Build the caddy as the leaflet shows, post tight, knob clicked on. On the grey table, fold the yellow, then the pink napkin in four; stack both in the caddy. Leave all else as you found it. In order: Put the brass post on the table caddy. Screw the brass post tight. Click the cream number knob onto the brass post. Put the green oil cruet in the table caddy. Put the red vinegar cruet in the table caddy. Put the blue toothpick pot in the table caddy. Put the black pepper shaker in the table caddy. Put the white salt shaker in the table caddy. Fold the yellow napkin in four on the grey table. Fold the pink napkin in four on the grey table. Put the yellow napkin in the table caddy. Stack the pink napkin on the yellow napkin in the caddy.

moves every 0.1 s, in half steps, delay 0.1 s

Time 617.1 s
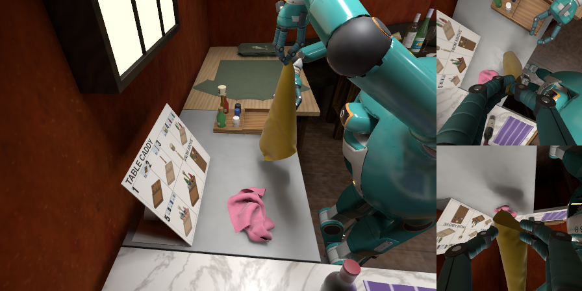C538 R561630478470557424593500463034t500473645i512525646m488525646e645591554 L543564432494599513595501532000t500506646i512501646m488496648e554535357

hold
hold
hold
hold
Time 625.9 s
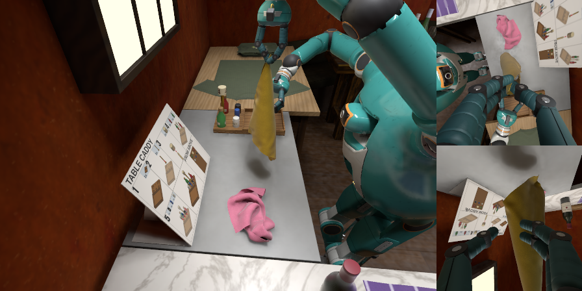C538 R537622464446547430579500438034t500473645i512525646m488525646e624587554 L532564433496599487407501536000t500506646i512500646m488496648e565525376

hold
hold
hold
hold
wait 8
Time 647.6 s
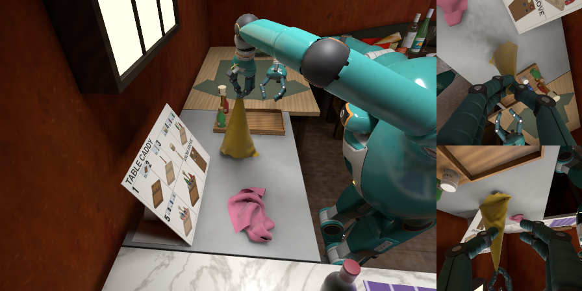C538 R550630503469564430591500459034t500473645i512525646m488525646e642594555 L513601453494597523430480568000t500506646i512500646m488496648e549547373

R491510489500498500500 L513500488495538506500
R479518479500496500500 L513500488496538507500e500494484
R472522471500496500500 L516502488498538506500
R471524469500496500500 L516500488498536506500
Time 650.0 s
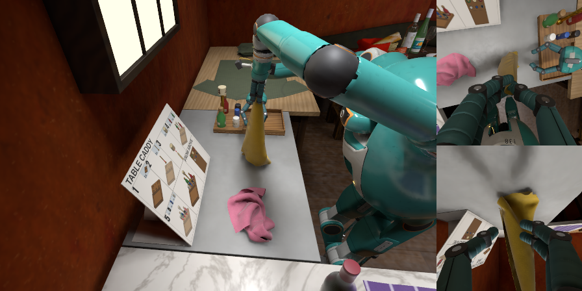C538 R528649479478565427596500472034t500473645i512525646m488525646e611615546 L525601443495598517532486594000t500505645i512499647m488496648e547547362

hold
hold
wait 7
R495512493t500495500i500506500m500506500
R489526485501500498500t500493500i500507500m500507500
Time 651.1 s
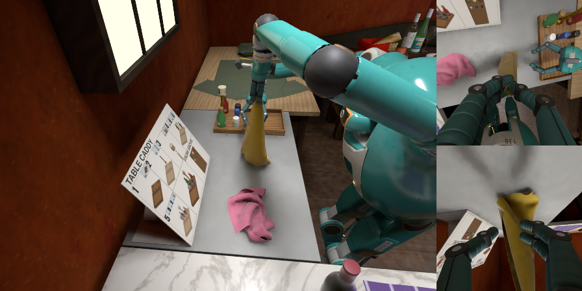C538 R528649479478565427596500472034t500473645i512525646m488525646e611615546 L525601443495598517532486594000t500505645i512499647m488496648e547547362

R484532481503500500500m500506500
R484532481503500500500t500501500i500499500m500499500
R487534481503500500500t500507499i500495499m500495499
R487532478503500500500t500503500i500497500m500497500
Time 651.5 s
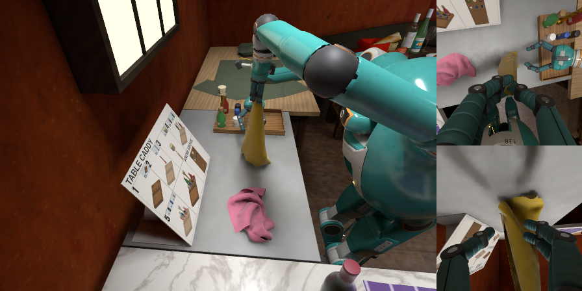C538 R525655475479566428596500472046t500468645i512531646m488531646e608618544 L525601443495598517532486594000t500505645i512499647m488496648e547547362

R488526477503500500500t500504500i500497500m500497500
R490522475t500499501i500500501m500501501
R493520475
R494520473m500501500
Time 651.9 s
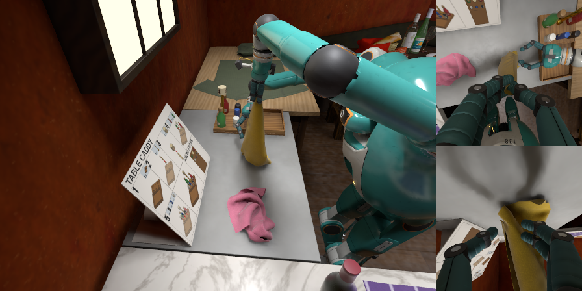C538 R522661470479567429596500472037t500473645i512527646m488527646e604622540 L525601443495598517532486594000t500505645i512499647m488496648e547547362

R493520475t500499500
R491518477
R496510486
hold
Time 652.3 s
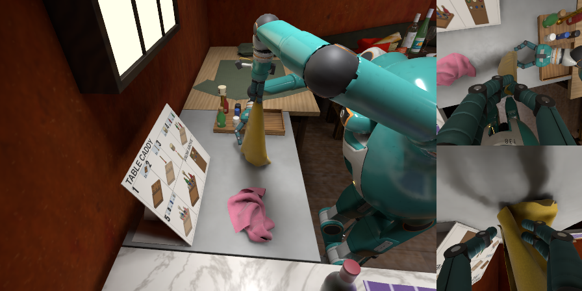C538 R521666465479567429596500472040t500471646i512528647m488528647e602625537 L525601443495598517532486594000t500505645i512499647m488496648e547547362

R500500500
Rt500505500i500495500m500496500
Ri500494500m500495500
Rt500505500i500494500m500495500
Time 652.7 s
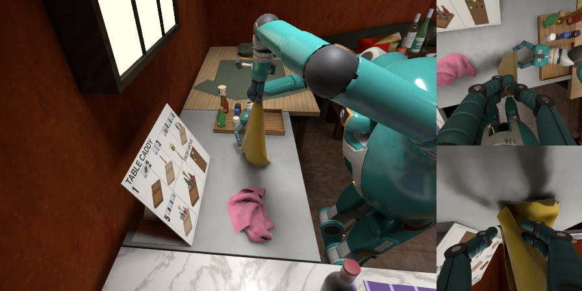C538 R521666464479567429596501472036t500473646i512526647m488526647e601626537 L525601443495598517532486594000t500505645i512499647m488496648e547547362

Rt500505500i500494500m500495500
Rt500505500i500494500m500495500
Rt500505500i500494500m500495500
Rt500505500i500494500m500495500
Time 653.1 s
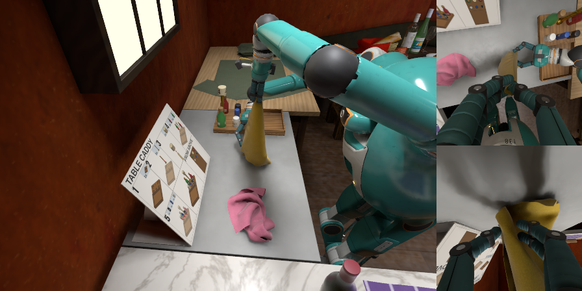C538 R521666464479567429596501472023t500479646i512518647m488520647e601626537 L525601443495598517532486594000t500505645i512499647m488496648e547547362

Rt500505500i500494500m500495500
Rt500505500i500494500m500495500
Rt500505500i500494500m500495500
Rt500505500i500494500m500495500
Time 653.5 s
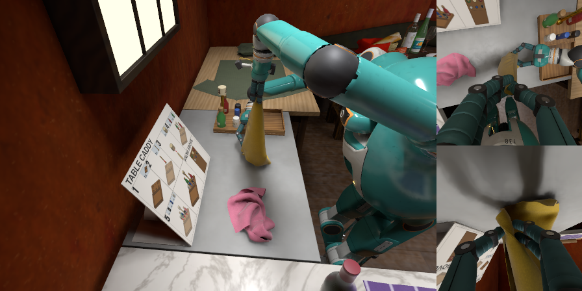C538 R521666464479567429596501472010t500485646i512512647m488514647e601626537 L525601443495598517532486594000t500505645i512499647m488496648e547547362

Rt500505500i500494500m500495500
Rt500505500i500494499m500495500
Rt500505500i500493499m500495500
Rt500505500m500495500
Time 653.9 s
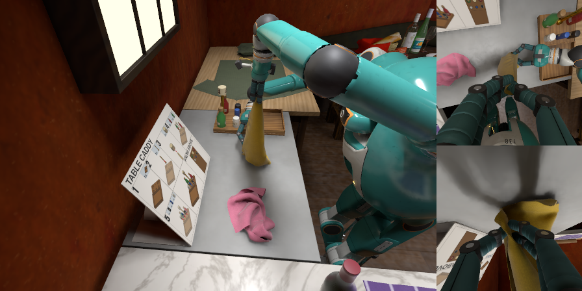C538 R521666464479567429596501472000t500492646i512505647m488508647e601626537 L525601443495598517532486594000t500505645i512499647m488496648e547547362

Rt500506500m500495500
Rt500505499m500494500
Rt500504498i500496498m500498499
Rt500510495i500491496m500493496
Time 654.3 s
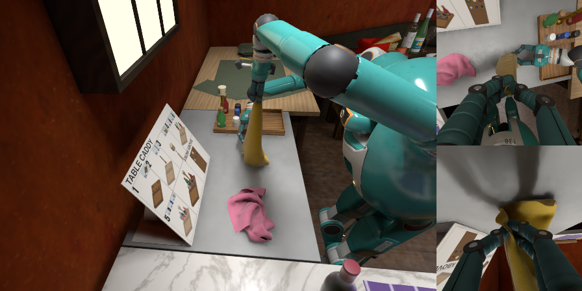C538 R521666464479567429596501472000t500493647i512505648m488506648e601626537 L525601443495598517532486594000t500505645i512499647m488496648e547547362

Rt500516492i500486494m500489494
Rt500519490i500484492m500486493
hold
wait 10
R499482510504500498500 L492498493500498500500
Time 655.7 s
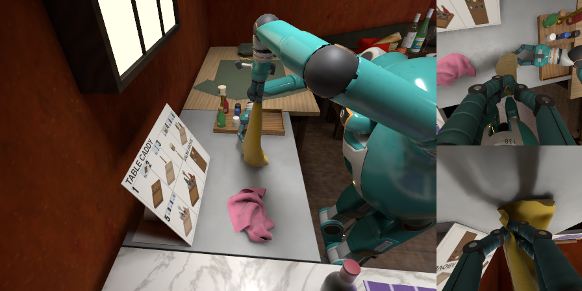C538 R521666464479567429596501472000t500493646i512504648m488506647e601626537 L525601443495598517532486594000t500505645i512499647m488496648e547547362

R500462518510498498500 L485498484
R499442528515498497500e484446521 L477498475500496500500
R500430534520496496500 L471498469500494500500e500498479
R498424538522496496500 L469496468501494498500
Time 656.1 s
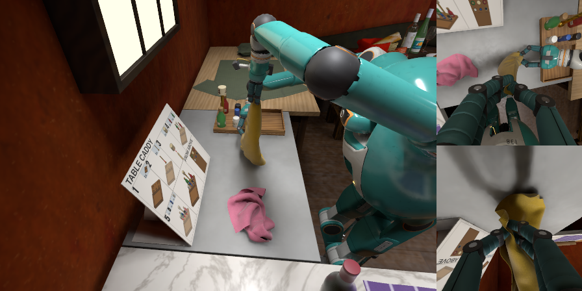C538 R521659468480572433596501473000t500493646i512504648m488506647e600619540 L522601440494598517530486594000t500505645i512499647m488496648e547547359

R497422537521496497500 L471494469501494498500
R495422533522496496500 L469500468498494499500
R491418529522496496500 L468498470498494499500
R482412524524496494500i500485493 L468498470500494500500
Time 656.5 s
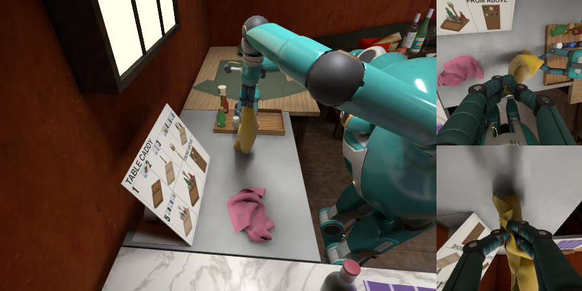C538 R520642476484582445597503476000t500493646i512504648m488506647e595606542 L516600433495598517526485596000t500505645i512499647m488496648e546548355

R477406520528498492500 L468500470500494500500
R471400515529498494500 L467500471500492500500
R468400509528496492500 L467500471501492498500
R468404509528496492500 L468500472501494498500
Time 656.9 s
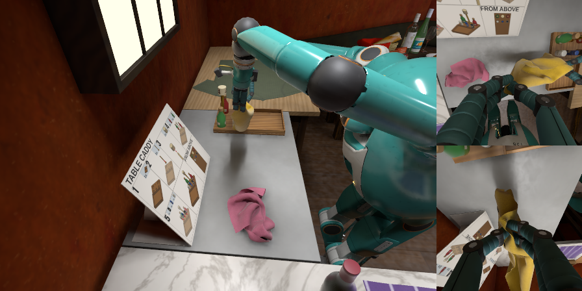C538 R516622482489592462597503478000t500493646i512504648m488506647e584593537 L509600427494599516521485597000t500505645i512499647m488496648e546549352

R469410508527498494500e451420450 L468498475500494500500
R476428506522498496500e469422460 L476500482500496500500
R485448505515498497500e481438470 L485500487500498500500
R493476502e489470485 L492502493500498500500
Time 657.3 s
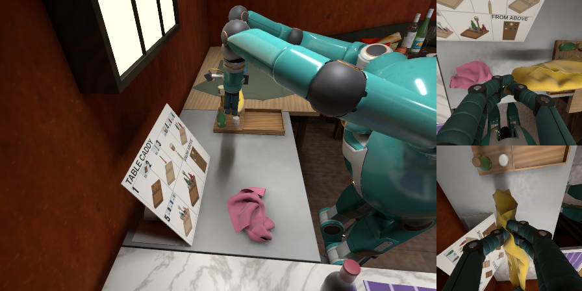C538 R509603484494598480598502480000t500493646i512504647m488506647e574576527 L502600422494598516517485597000t500505645i512499647m488496648e546550350

R497492500503500500500e498488496
hold
hold
hold
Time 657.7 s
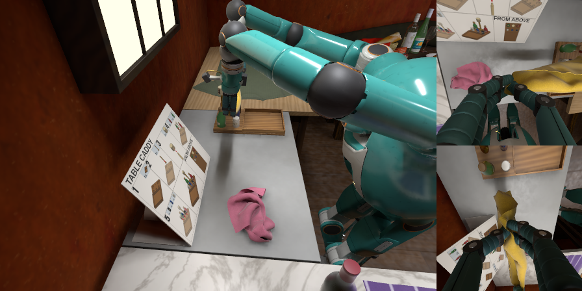C538 R508600484495599484598501481000t500493646i512504647m488506647e572572525 L501600421494598516516485598000t500505645i512499647m488496648e545551350

hold
hold
L500500500
hold
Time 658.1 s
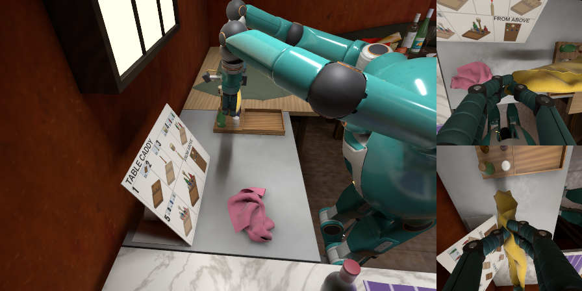C538 R508600484495599484598502481000t500493646i512504647m488506647e572572525 L501600421494598516516485598000t500505645i512499647m488496648e545551350

hold
hold
Rt500517492i500486494m500487495
R500500506t500514494i500489495m500490496
R501500508t500511495i500490496m500492497
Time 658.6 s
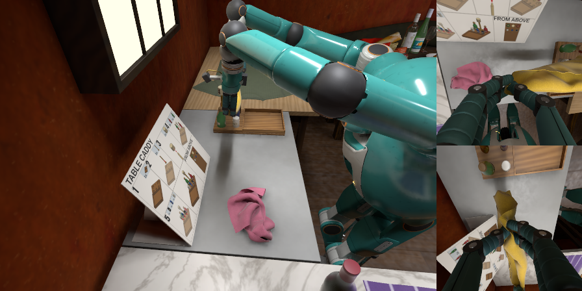C538 R508600485495599484598502481000t500493647i512504648m488506647e573572525 L501600421494598516516485598000t500505645i512499647m488496648e545551350

R501500511t500510496i500492497m500493497e508490507
R501500511t500509496m500494497e509486508
R501498511t500508497i500493498m500495498e508490507
R501500511t500507497e506496505
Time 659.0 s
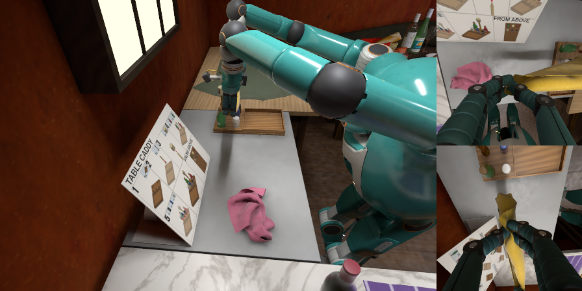C538 R509600487495599484598502481000t500493647i512504648m488506648e574570527 L501600421494598516516485598000t500505645i512499647m488496648e545551349

R501500511i500494497
R501500511t500507497i500494497
R501502511m500495498
R501500511
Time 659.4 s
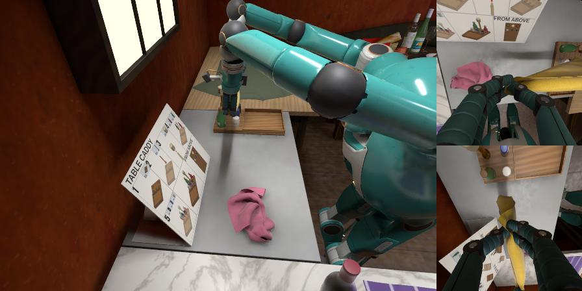C538 R509600489495599483598502481000t500493647i512504648m488506648e575570527 L502600421494598516516485598000t500505645i512499647m488496648e545551350

R502500513m500496498
R502500513t500506498
R501500511
R501500511
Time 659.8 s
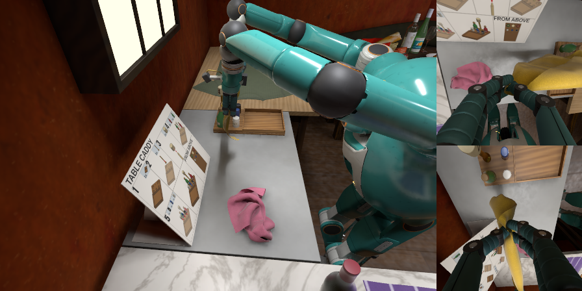C538 R509600492495599483598502481000t500493647i512504648m488506647e576570528 L502600421494598516516485598000t500505645i512499647m488496648e545551350

R501500511i500494498
R501500511
hold
R500500503
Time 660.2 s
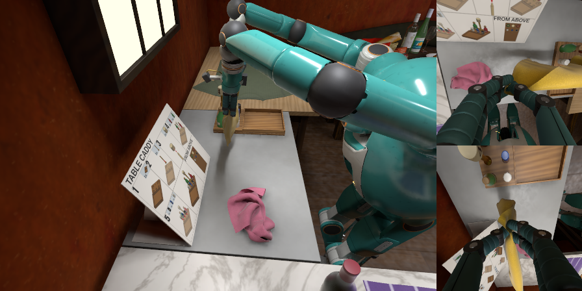C538 R509600494495599484598502481000t500493647i512504648m488506647e577570529 L501600421494598516516485598000t500505645i512499647m488496648e545551350

hold
hold
hold
hold
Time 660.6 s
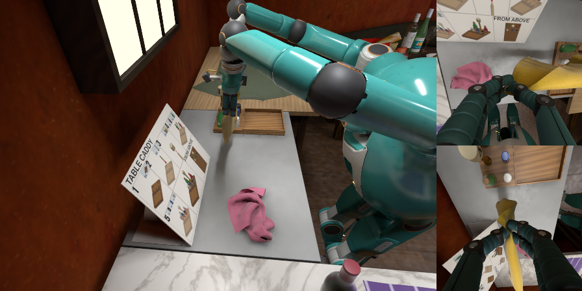C538 R509600494495599484598502481000t500493647i512504648m488506647e577570529 L501600421494598516516485598000t500505645i512499647m488496648e545551350

hold
hold
hold
hold
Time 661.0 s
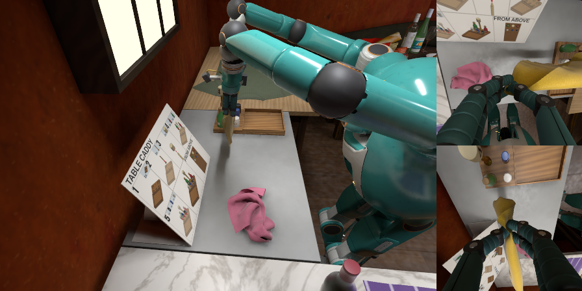C538 R509600494495599484598502481000t500493647i512504648m488506647e577570529 L501600421494598516516485598000t500505645i512499647m488496648e545551350

hold
hold
hold
hold
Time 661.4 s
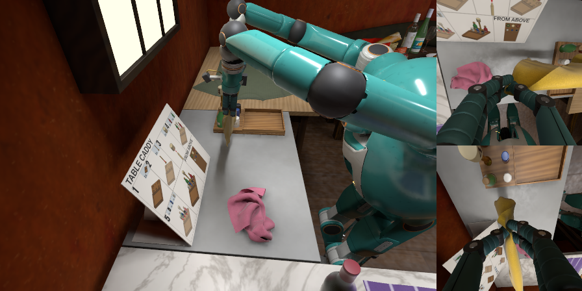C538 R509600494495599484598502481000t500493647i512504648m488506647e577570529 L501600421494598516516485598000t500505645i512499647m488496648e545551350

hold
hold
hold
hold
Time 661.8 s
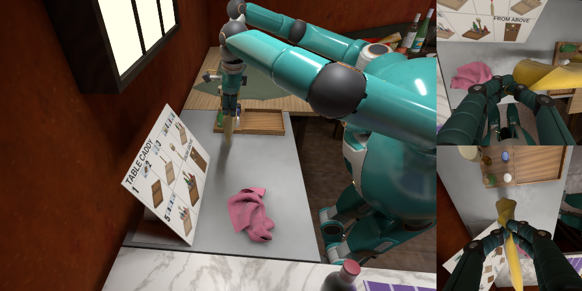C538 R509600494495599484598502481000t500493647i512504648m488506647e577570529 L501600421494598516516485598000t500505645i512499647m488496648e545551350

hold
hold
hold
hold
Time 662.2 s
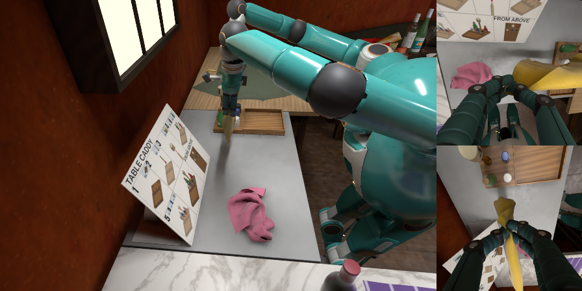C538 R509600494495599484598502481000t500493647i512504648m488506647e577570529 L501600421494598516516485598000t500505645i512499647m488496648e545551350

hold
hold
hold
hold
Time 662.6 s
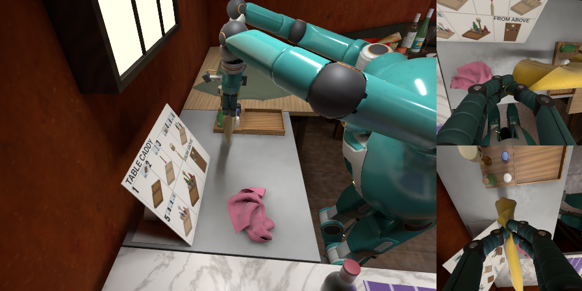C538 R509600494495599484598502481000t500493647i512504648m488506647e577570529 L501600421494598516516485598000t500505645i512499647m488496648e545551350

hold
hold
hold
hold
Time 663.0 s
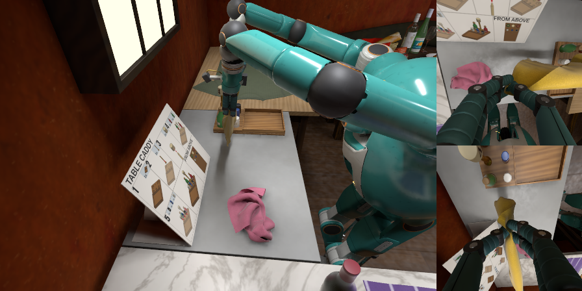C538 R509600494495599484598502481000t500493647i512504648m488506647e577570529 L501600421494598516516485598000t500505645i512499647m488496648e545551350

hold
hold
hold
R505516491 L504516498498502499500
R507532482503500500500 L508532499496506499500
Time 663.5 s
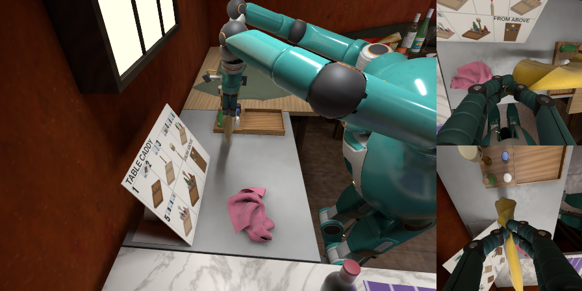C538 R510601493495599484598502481000t500493647i512504648m488506647e577571530 L502601421495599516516485598000t500505645i512499647m488496648e545551349

R511542478504500498500 L511542499496508499500
R515544476504500498500 L517544499497508500500
R528554480 L530548496496508502500
R541562483501500498500 L541550496496508502500e500504482
